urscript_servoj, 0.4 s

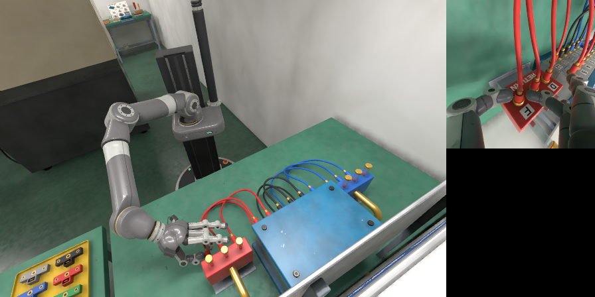R joints 43 64 52 71 -12 64 -134, 783 16 91, 24 72 -65, -26 70 67, 22, tips 0 -26 157, 30 98 175, 0 20 160, -30 98 175. Torso joints 681. Base. Camera 1047 119 811, -72 3 -70, 16 98 -12
servoj([0.7507, 1.1145, 0.9109, 1.2348, -0.2173, 1.1095, -2.3417])
rq_move(217)
set_thumb([0.000, -0.026, 0.157])
set_index([0.030, 0.098, 0.175])
set_middle([0.000, 0.020, 0.160])
set_ring([-0.030, 0.098, 0.175])
set_torso([0.681])
set_base([0.000, 0.000, 0.0000])

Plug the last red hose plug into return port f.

servoj([0.8106, 0.9721, 0.9416, 1.3360, -0.2033, 1.0991, -2.3043])
rq_move(211)
set_thumb([0.000, -0.027, 0.157])
set_index([0.030, 0.123, 0.159])
set_middle([0.000, 0.023, 0.160])
set_ring([-0.030, 0.122, 0.159])
